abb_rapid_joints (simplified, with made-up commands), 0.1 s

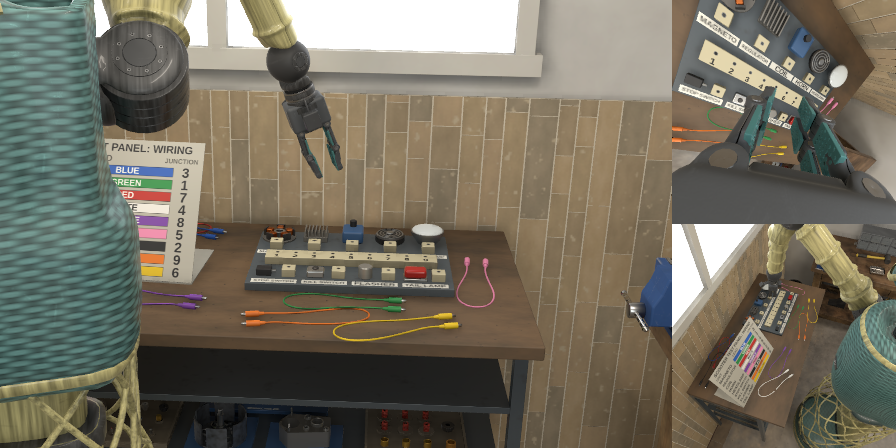R joints 138 4 -33 124 35 -5 -64, 545 -564 244, 7 -34 -94, 5 -94 34, 33. Torso joints 845. Base. Camera -1226 -276 775, 92 -16 -35, -17 -99 2
MoveAbsJ [137.8,3.7,-33.0,124.5,35.3,-5.1,-64.2], v10, fine, tool0;
g_MoveTo 32.5;
Set_torso [844.9];
Set_base [0.0,0.0,0.0];

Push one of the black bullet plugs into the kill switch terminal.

MoveAbsJ [141.2,11.4,-25.2,124.3,33.7,4.4,-65.0], v400, fine, tool0;
